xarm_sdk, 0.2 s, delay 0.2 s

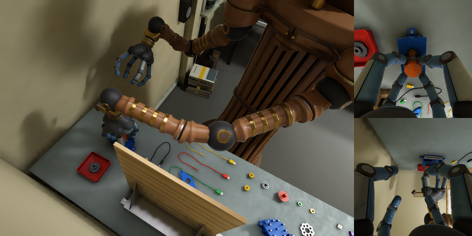R 556 -442 210, 76 23 -61, 13 86 49, 100, tips 0 -60 179, 59 0 179, 0 60 179, -59 0 179. L 730 -252 83, 0 0 -100, -44 -90 0, 50, tips 0 35 178, 35 0 179, 0 -35 179, -35 0 178. Base. Camera 883 231 965, -41 -39 -83, -77 63 9
right.set_servo_cartesian([555.8, -442.2, 209.7, 141.3, 38.3, 144.8])
right.set_gripper_position(435)
right.move_thumb(0.0, -59.7, 178.9)
right.move_index(59.5, 0.0, 179.0)
right.move_middle(0.2, 59.9, 178.6)
right.move_ring(-59.4, -0.2, 179.1)
left.set_servo_cartesian([730.1, -252.2, 83.3, -180.0, -0.1, -26.4])
left.set_gripper_position(218)
left.move_thumb(0.0, 34.7, 178.3)
left.move_index(35.0, -0.4, 179.0)
left.move_middle(0.2, -35.1, 178.6)
left.move_ring(-35.4, 0.1, 178.5)
base.move(0.0, 0.0, 0.0)

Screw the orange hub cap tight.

right.set_servo_cartesian([555.7, -442.1, 209.8, 141.3, 38.3, 144.8])
right.set_gripper_position(436)
right.move_index(59.8, 0.0, 179.1)
right.move_middle(0.2, 60.0, 178.6)
right.move_ring(-59.9, -0.3, 179.2)
left.set_servo_cartesian([730.2, -252.4, 83.6, -180.3, -0.2, -32.7])
left.set_gripper_position(168)
left.move_thumb(0.0, 28.8, 178.4)
left.move_index(26.4, -0.4, 178.1)
left.move_middle(0.2, -27.9, 178.7)
left.move_ring(-29.8, 0.1, 178.5)
base.move(0.0, -0.1, 0.0)
